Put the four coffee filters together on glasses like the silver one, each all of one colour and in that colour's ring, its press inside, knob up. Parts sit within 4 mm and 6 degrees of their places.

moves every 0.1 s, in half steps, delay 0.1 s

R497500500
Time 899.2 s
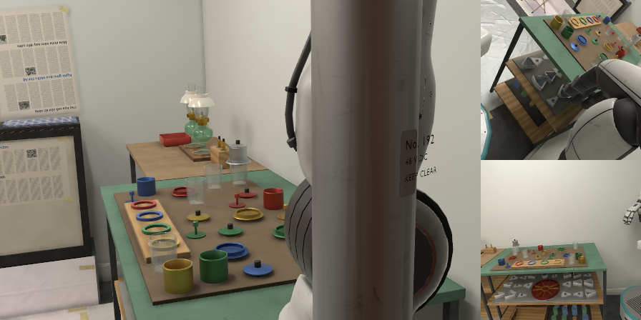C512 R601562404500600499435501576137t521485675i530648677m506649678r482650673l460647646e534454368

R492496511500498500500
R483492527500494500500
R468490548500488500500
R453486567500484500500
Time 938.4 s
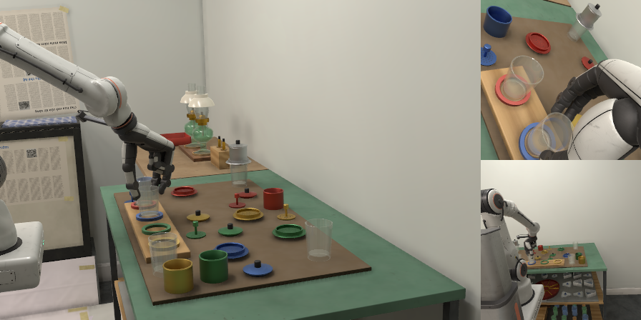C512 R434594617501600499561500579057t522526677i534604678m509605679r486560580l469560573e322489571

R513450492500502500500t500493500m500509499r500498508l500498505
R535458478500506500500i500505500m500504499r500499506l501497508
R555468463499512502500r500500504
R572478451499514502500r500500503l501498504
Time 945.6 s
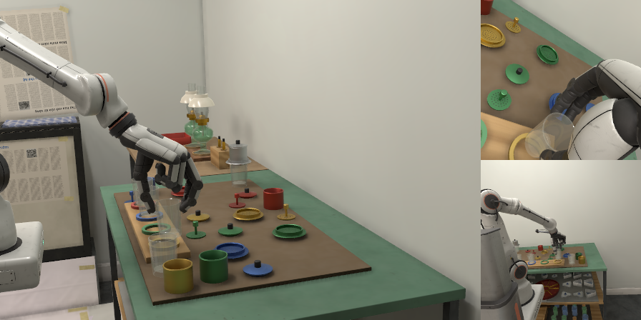C512 R453591562502600499600498507051t521528677i534600678m509601678r485561579l469560572e324488579

hold
hold
hold
hold
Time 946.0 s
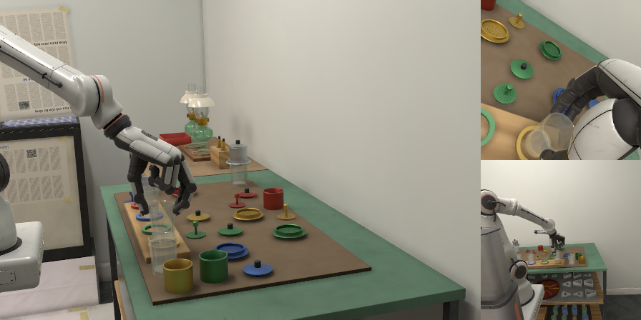C512 R452592562501600498600499506051t521528677i534600678m509601678r485561579l469560572e323488579

hold
R498500499
R498502499
hold
hold
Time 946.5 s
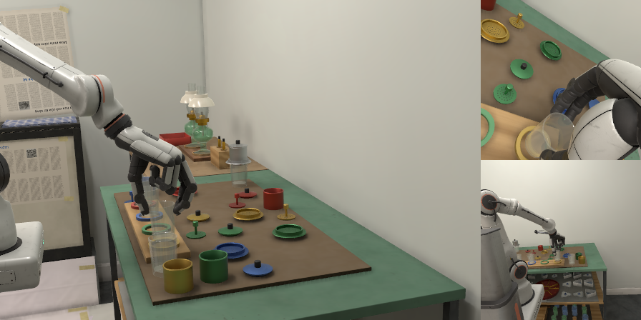C512 R452592562501600498600500506051t521528677i534600678m509601678r485561579l469560572e324488579

hold
R498510499500500497500
R498518499
R496522499
R496520499
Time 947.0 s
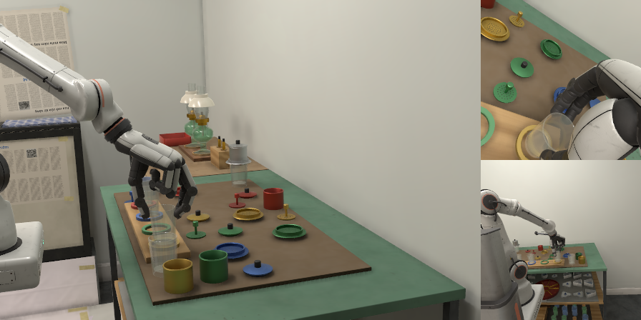C512 R452595562502600498600499506051t521528677i534600678m509601678r485561579l469560572e325488578

R497516500
R497508500
R497504500
hold
hold
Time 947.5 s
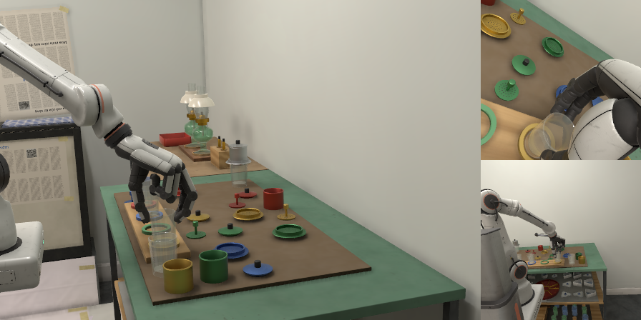C512 R452597562502600498600499506051t521528677i534600678m509601678r485561579l469560572e326488578

hold
R496506499500502497500t500505499i500497499m500498499
R496504499500504497500t500499500i500499500m500499500
R497504500500504500500i500501500m500501500
R497500500t500499500i500502500m500502500
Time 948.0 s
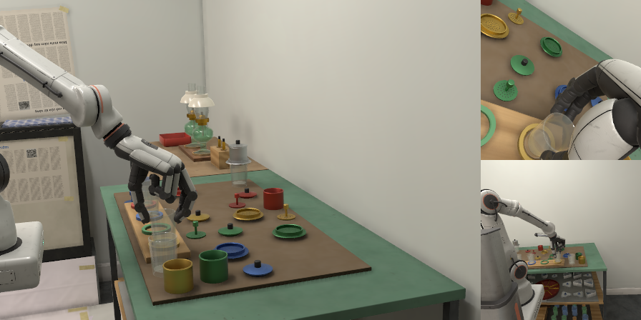C512 R452597562502600498600498504053t520526677i534601678m509601678r485561579l469560572e325488578

R496484499t500498500i500503500m500503500
R497464498t500497500i500503500m500503500
R498450496500502500500t501493500i500510500m500508500r500497504l501497503
R498448489t501493500i499511500m500510500r501496505l500498503
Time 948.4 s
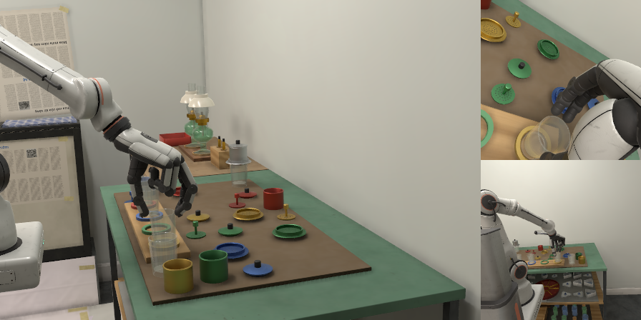C512 R452591562502600498600498503059t520524677i534604678m509605678r485561580l469560572e323488579

R502460467500506500500t501496500r500498509l500499506
R505478445502512501500r500499506l501499504
R507498424502516501500l502497505
R508514413500518503500r500500503l501498504
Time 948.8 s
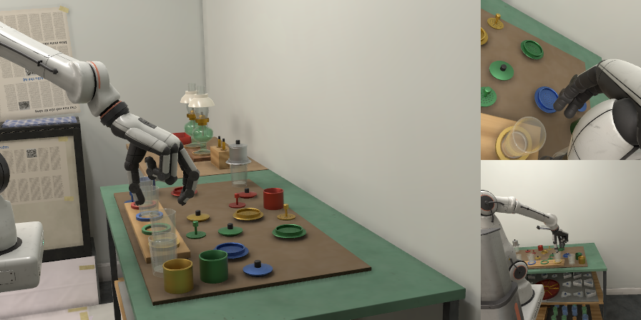C512 R453584551502600499600498495074t521519677i533614678m509614678r486557589l469556579e324488580

R509526411500518503500r500500503l501498504
R509534418499516502500r500500503l500500503
R506534440497512500500r500500503l500500502
R501528464497508500500
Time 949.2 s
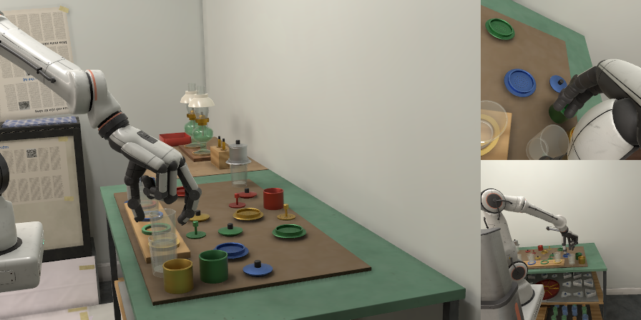C512 R455590534499600500599501483074t521519677i533614678m509614678r486557593l470555584e335487577

R499518484
hold
hold
hold
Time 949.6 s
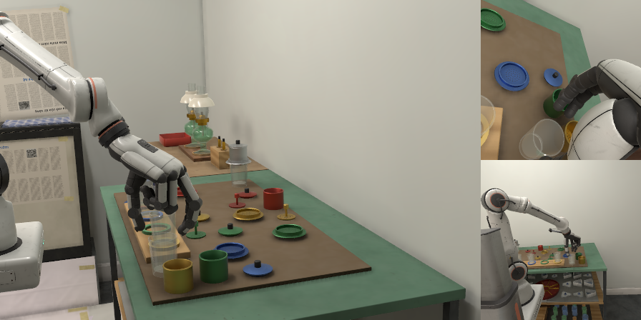C512 R456592532499600499598501482074t521519677i533614678m509614678r486557594l469555584e336487577

R496524499t500505500i500495500m500495500
R496546499500500497500
R496546499t500505500i500495500m500495500
R496528499t500504500i500495500m500495500
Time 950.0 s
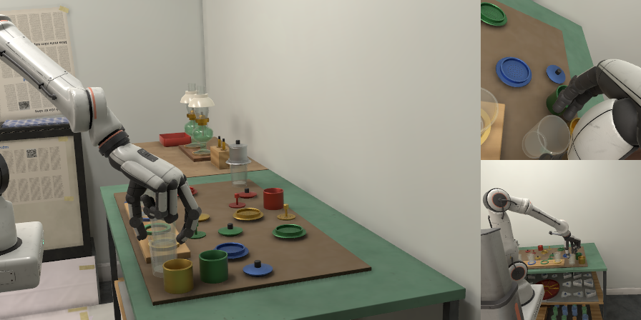C512 R455599531500600499598500482065t522523677i533609678m509609678r486557594l469555584e339487575

R496514499t500504500i500494500m500495500
R497508500t500504500i500494500m500495500
Rt500504500i500494500m500495500
Rt500504500i500494500m500495500
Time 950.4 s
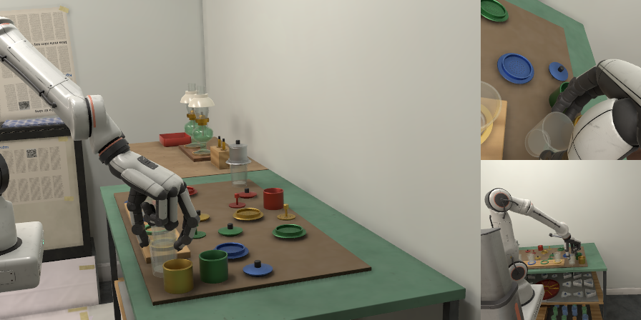C512 R456601531500600499598500482053t522528677i533602678m509602678r486557594l469555584e340487575

Rt499500500i500499500m500499500
Rt500504499i500498499m500499499r500500499
Rt500509499i500497499m500498499r500500496l501501497
Rt501511498i500495499m500496499l501501496
Rr500500496
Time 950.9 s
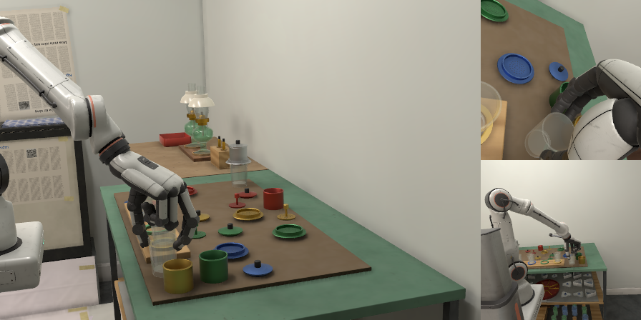C512 R456601531500600499598500482052t521528677i534601678m509602678r486557592l470555583e340487575

Rt501510499i499494499m500494499r500500496l501501496
R496498499t501510499r500500496
R496480499r500501496l501501497
R496458502r500501496l500501497
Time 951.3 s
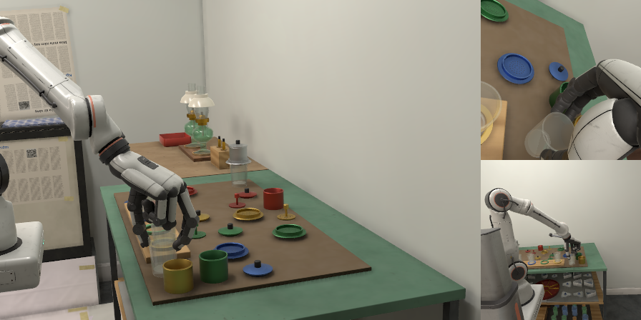C512 R455600531500600499598500482051t521529677i534601678m509601678r486557586l470557578e339487575

R499432509500496500500
R502414518500492500500t501511498r500501496l500501497
R504410540500484500500
R504416560500474500500
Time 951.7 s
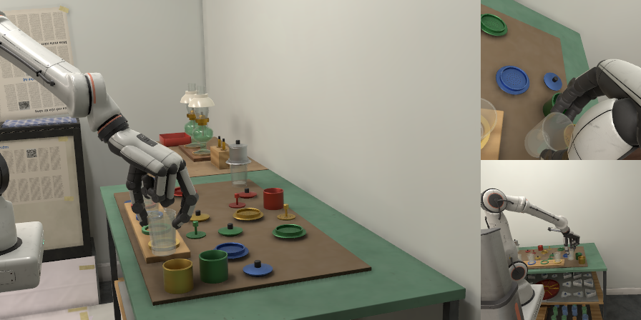C512 R456584534501600499599499486051t522529677i534601678m509601678r486559582l470558574e331487579

R501430574500468500500r499502498l500501499
R496444581502464501500
R491460585502462501500
R486472588502462501500
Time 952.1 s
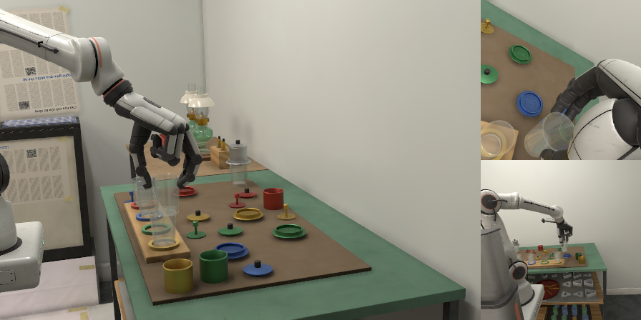C512 R457570550501600498599500510051t522529677i534601678m509601678r486560580l469559573e326488580

R479486588503464500500
R475496587503464500500
R469512588503462500500
R465526588504464501500
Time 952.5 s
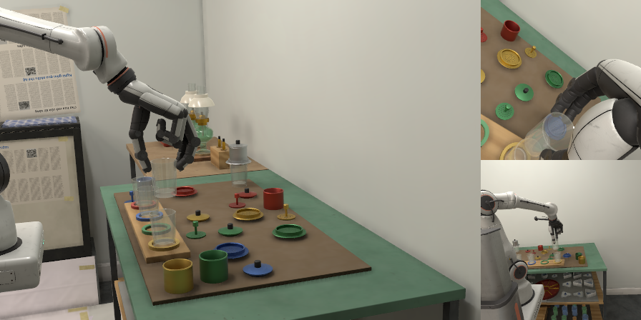C512 R453567567501600497594500533051t522529677i534601678m509601678r486560580l469559573e322489580

R462546581504466501500
R462564574502468501500
R467578557502476501500
R475584539503486500500
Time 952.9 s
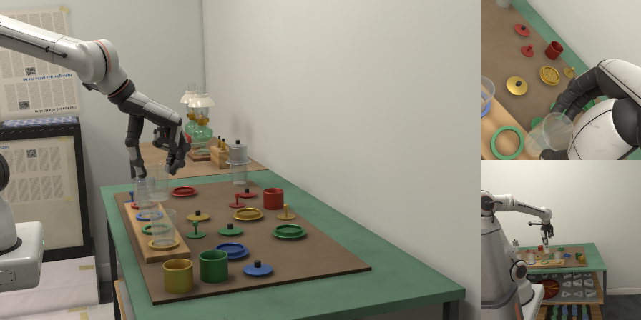C512 R445578585501600497581501558051t522529677i534601678m509601678r486560580l469559573e319489577

R485572521503492500500
R491552509
R496528502
hold
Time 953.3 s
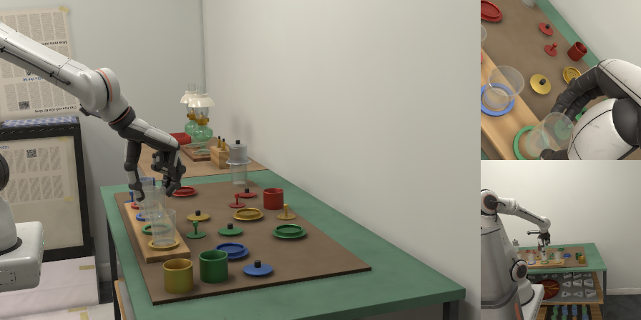C512 R443592589501600498578501562051t522529677i534601678m509601678r486560580l469559573e323488577

hold
hold
R496508502501500498500
R498516503
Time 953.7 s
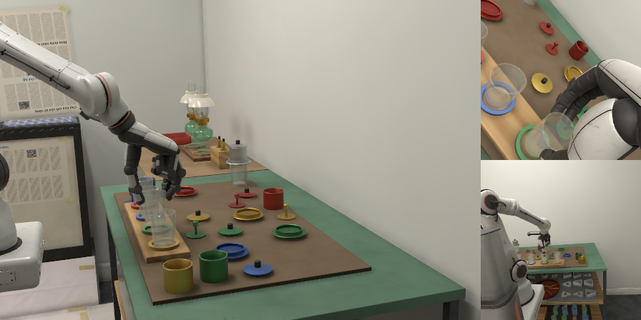C512 R443593589501600499578500562051t522529677i534601678m509601678r486560580l469559573e323488577

R499520502
R497520500
R497514500
R496508502
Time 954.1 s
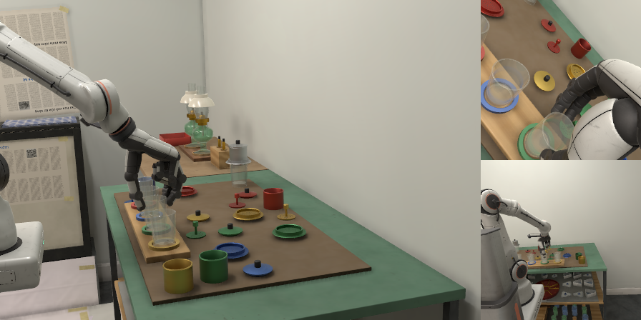C512 R443597590501600499578499562051t522529677i534601678m509601678r486560580l469559573e325488576

hold
R497502500
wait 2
R497502500500498500500t501505499i500497499m500497499
R497502500500496500500t501500500i500499500m500499500
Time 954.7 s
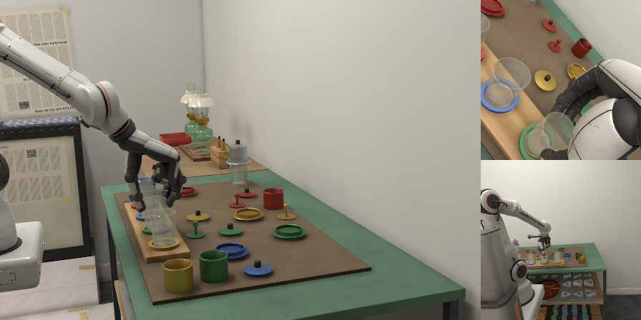C512 R443597590501600499578499562051t522529677i534601678m509601678r486560580l469559573e325488576

R497502500500496500500t500499500i500501500m500501500
R497498500t499499500i500502500m500502500
R497482500500498500500t499498500i500503500m500503500
R497466500t500498500i500503500m500503500
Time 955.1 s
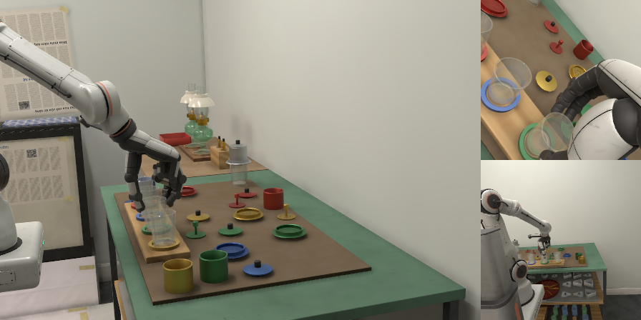C512 R443595590501600499577500564056t522526677i534603678m509603678r486560580l469559573e325488577

R497458500t500492500i500509500m500509500r500499502l501498503
R497462500t500489500i500513500m500512500r500497509l500498504
R497478500500500500500t500492500l501497508
Rr500499504l500499505
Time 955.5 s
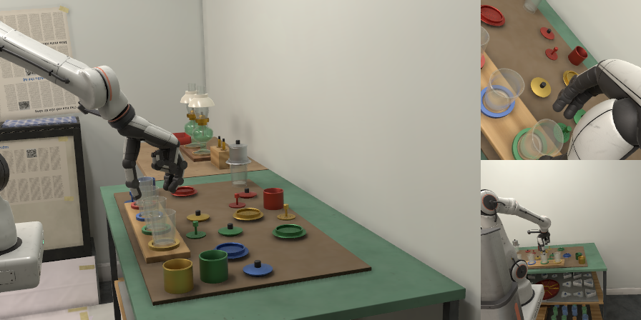C512 R443587590502600499577499564078t522516677i534616678m509615678r486557587l469557578e321489577

Rr500500503l500500504
Rr500500503l500500502
Rl501500502
Rt499497501i498505501m499494497
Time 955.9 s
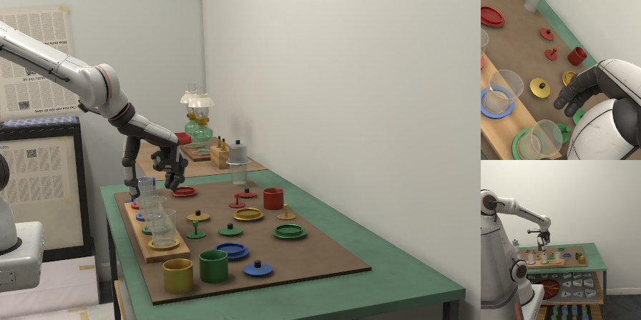C512 R443588590502600499577499564080t522516677i534617678m509616678r486557591l469556582e321489577

Rt500487502i495515502m498474484l501499501
Rt500477500i493520501m498455460r500500501l501499501
Rt501475498i492524497m500456441r500500502l500499502
Rt500482497i492516496m501477451r500500502l500500502
